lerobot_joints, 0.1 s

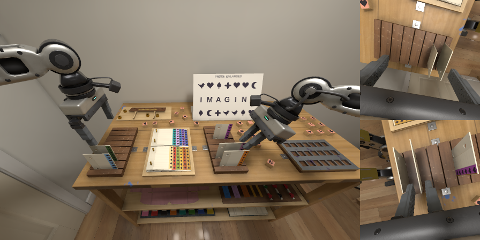R joints 95 73 -97 117 -71 72 -49, 378 -235 108, 0 40 -91, 100 -1 0, 20. L joints 110 56 -103 109 102 -90 -39, 417 243 158, 0 0 -100, -100 1 0, 110. Torso joints 409. Base. Head -2 40. Camera 125 -3 431, 76 -3 -65, -3 -100 0
{"right_j1.pos": 95.5, "right_j2.pos": 73.4, "right_j3.pos": -96.9, "right_j4.pos": 116.9, "right_j5.pos": -71.5, "right_j6.pos": 71.6, "right_j7.pos": -49.4, "right_grip.pos": 18, "left_j1.pos": 110.1, "left_j2.pos": 55.8, "left_j3.pos": -102.6, "left_j4.pos": 108.9, "left_j5.pos": 102.0, "left_j6.pos": -90.3, "left_j7.pos": -38.7, "left_grip.pos": 100, "t1.pos": 408.7, "forward.pos": 0.0, "left.pos": 0.0, "turn_left.pos": 0.0, "pan.pos": -2.0, "tilt.pos": 40.4}

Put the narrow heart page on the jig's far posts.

{"right_j1.pos": 94.8, "right_j2.pos": 73.9, "right_j3.pos": -97.1, "right_j4.pos": 117.6, "right_j5.pos": -72.1, "right_j6.pos": 70.9, "right_j7.pos": -49.3, "right_grip.pos": 18, "left_j1.pos": 110.1, "left_j2.pos": 55.8, "left_j3.pos": -102.6, "left_j4.pos": 108.9, "left_j5.pos": 102.0, "left_j6.pos": -90.3, "left_j7.pos": -38.7, "left_grip.pos": 100, "t1.pos": 408.7, "forward.pos": 0.0, "left.pos": 0.0, "turn_left.pos": 0.0, "pan.pos": -2.0, "tilt.pos": 40.4}
